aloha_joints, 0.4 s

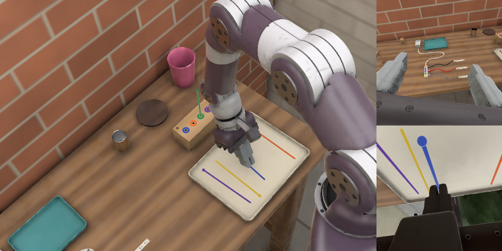R joints 58 61 25 84 -5 33 -7, 205 -443 60, -25 31 -92, -73 -69 -3, 2. L joints 7 20 56 128 -53 -87 144, 336 44 300, 62 -73 -29, -78 -56 -27, 94. Torso joints 889. Camera 276 134 1098, 5 -55 -83, -100 3 -8
[0.129, 0.357, 0.982, 2.229, -0.931, -1.523, 2.505, 1.00, 1.014, 1.072, 0.437, 1.460, -0.095, 0.583, -0.114, 0.03, 0.889]

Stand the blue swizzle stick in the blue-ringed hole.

[0.129, 0.356, 0.982, 2.230, -0.931, -1.522, 2.505, 1.00, 1.016, 0.819, 0.548, 1.689, -0.010, 0.202, -0.199, 0.00, 0.889]
